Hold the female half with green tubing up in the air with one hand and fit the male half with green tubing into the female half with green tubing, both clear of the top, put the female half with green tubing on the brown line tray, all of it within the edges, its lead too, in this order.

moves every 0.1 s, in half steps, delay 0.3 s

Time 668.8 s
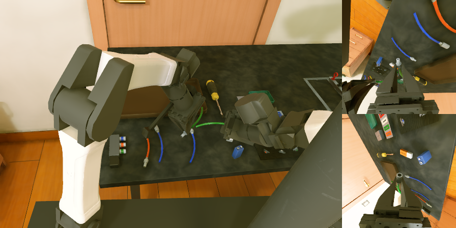C545 R560641378474561575469569434013 L525647378546587516435521573012

R459510493523470480500 L534480505496522483500
R454506494525470481500 L536484506495522485500
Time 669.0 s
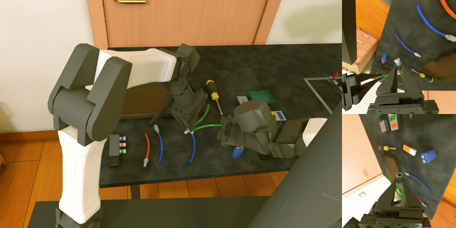C545 R557640378469555578479576438013 L528643378552584512442524578012

R448502493525470481500 L536484506495524485500
R446502494525470481500 L537484510497524485500
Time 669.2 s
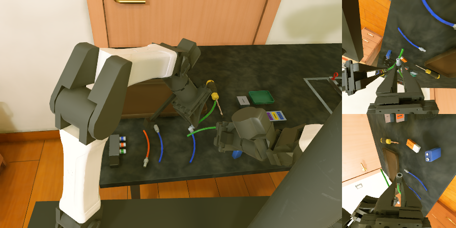C545 R553641377464551578490581442013 L531640379558581508450528582012

R442502493525470481500 L541484509498524483500
R441504491525470481500 L543486509495522485500
